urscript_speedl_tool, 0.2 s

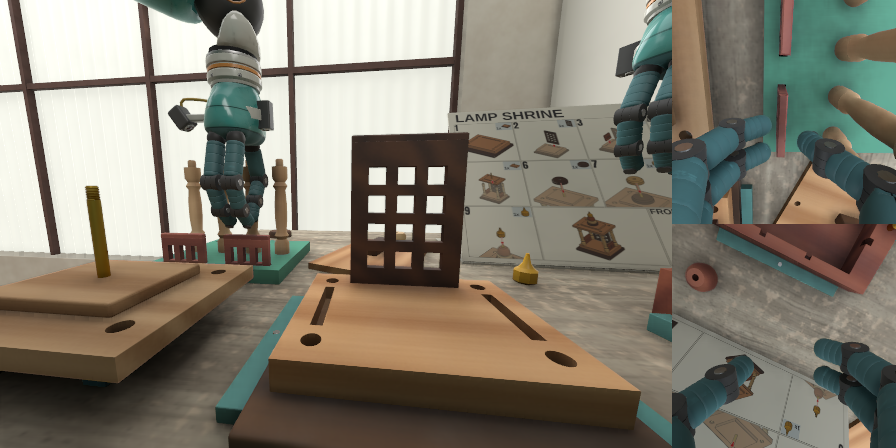R 358 -35 269, 0 100 0, -94 0 -35, 45, tips 0 -32 145, 12 30 146, -12 30 146. L -118 28 310, 0 100 5, 12 -5 99, 19, tips 0 19 146, 12 -17 147, -12 -17 147. Base. Camera 117, 0 14 99, 100 0 0

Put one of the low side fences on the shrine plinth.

speedl(in_tool([0.000, 0.000, 0.000, 0.00, 0.00, 0.00]), a=5) # right
rq_move(164) # right
set_thumb([0.000, 0.000, 0.000]) # right
set_index([0.000, 0.000, 0.000]) # right
set_middle([0.000, 0.000, 0.000]) # right
speedl(in_tool([0.000, -0.007, 0.046, 0.00, 0.00, 0.00]), a=5) # left
rq_move(217) # left
set_thumb([0.000, 0.000, 0.000]) # left
set_index([0.000, 0.000, 0.000]) # left
set_middle([0.000, 0.000, 0.000]) # left
set_base([0.000, 0.000, 0.00])
